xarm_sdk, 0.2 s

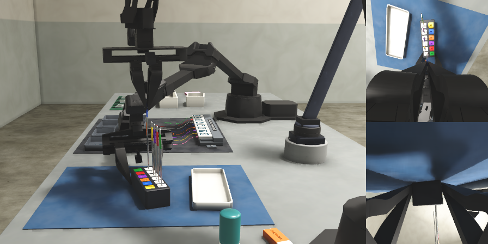R 392 158 16, -15 83 -54, -99 -17 2, 46. L 381 183 171, -1 -2 -100, 99 17 -1, 1. Camera 346 893 301, -5 -97 -23, -100 5 1
right.set_servo_cartesian([392.1, 158.4, 15.7, 178.1, 57.3, -81.7])
right.set_gripper_position(599)
left.set_servo_cartesian([380.6, 183.4, 171.4, -179.2, 1.0, 99.7])
left.set_gripper_position(11)

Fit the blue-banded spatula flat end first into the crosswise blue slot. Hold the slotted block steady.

right.set_servo_cartesian([392.0, 158.3, 15.4, 178.1, 57.4, -81.7])
right.set_gripper_position(553)
left.set_servo_cartesian([384.3, 186.8, 174.2, -179.5, 1.1, 91.2])
left.set_gripper_position(0)
